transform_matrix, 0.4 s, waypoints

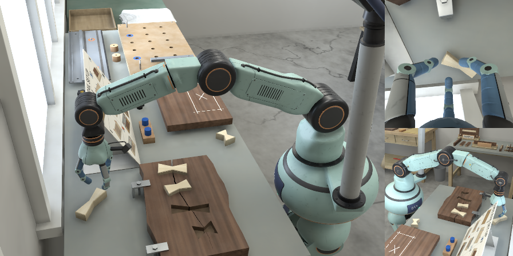R 627 193 82, -1 -1 -100, 32 95 -1, 48, tips 0 -32 147, 27 16 147, -28 16 147. Base. Camera 297 1058 916, 5 -81 -58, -100 -9 3
matrix: -0.947 0.321 -0.012 0.627 0.321 0.947 -0.008 0.193 0.009 -0.011 -1.000 0.082; gripper: 0.048; thumb: 0.000 -0.032 0.147; index: 0.027 0.016 0.147; middle: -0.028 0.016 0.147
base: 0.000 0.000 0.000

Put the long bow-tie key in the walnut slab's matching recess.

matrix: -0.952 0.307 -0.003 0.635 0.307 0.952 -0.003 0.193 0.003 -0.003 -1.000 0.026
